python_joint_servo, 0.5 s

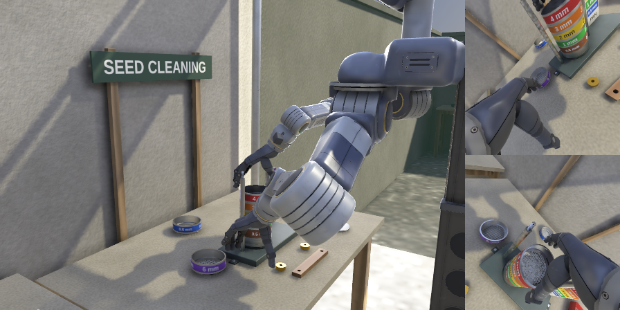R joints 25 79 -95 110 43 -78 75, 450 -11 205, -1 0 -100, 97 25 -1, 96, tips 15 -18 119, 21 112 121, 4 113 122, -13 113 118, -28 109 99. L joints 92 69 -134 130 15 -48 52, 329 207 102, 0 0 -100, -96 27 0, 96, tips 15 19 120, 21 -112 121, 4 -113 122, -13 -113 118, -28 -111 98. Torso joints 611. Base. Camera -150 999 561, 55 -81 -21, -83 -56 0
right.servo_j([0.444, 1.379, -1.663, 1.918, 0.746, -1.354, 1.305])
right.gripper.move(0.096)
right.move_thumb(0.015, -0.018, 0.119)
right.move_index(0.021, 0.112, 0.121)
right.move_middle(0.004, 0.113, 0.122)
right.move_ring(-0.013, 0.113, 0.118)
right.move_little(-0.028, 0.109, 0.099)
left.servo_j([1.602, 1.202, -2.334, 2.264, 0.255, -0.832, 0.913])
left.gripper.move(0.096)
left.move_thumb(0.015, 0.019, 0.120)
left.move_index(0.021, -0.112, 0.121)
left.move_middle(0.004, -0.113, 0.122)
left.move_ring(-0.013, -0.113, 0.118)
left.move_little(-0.028, -0.111, 0.098)
torso.move(0.611)
base.move(0.000, 0.000, 0.000)

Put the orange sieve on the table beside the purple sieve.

right.servo_j([0.444, 1.342, -1.724, 1.899, 0.685, -1.312, 1.330])
right.move_thumb(0.015, -0.013, 0.123)
right.move_index(0.021, 0.108, 0.124)
right.move_middle(0.004, 0.102, 0.125)
right.move_ring(-0.013, 0.102, 0.121)
right.move_little(-0.027, 0.095, 0.107)
left.servo_j([1.601, 1.203, -2.332, 2.265, 0.258, -0.833, 0.913])
left.move_thumb(0.015, 0.019, 0.119)
left.move_little(-0.028, -0.110, 0.098)
